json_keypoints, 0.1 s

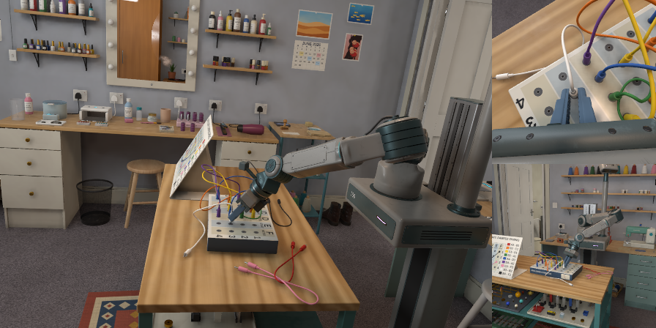R 582 -4 881, 49 -32 -81, -55 -84 0, 11. Base. Camera 774 1093 1393, -18 -94 -29, -98 16 9
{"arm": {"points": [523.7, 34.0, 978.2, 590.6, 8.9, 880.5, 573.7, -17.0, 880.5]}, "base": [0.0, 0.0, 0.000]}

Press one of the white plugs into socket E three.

{"arm": {"points": [524.5, 33.6, 972.4, 587.9, 4.6, 874.1, 576.7, -12.6, 874.1]}}
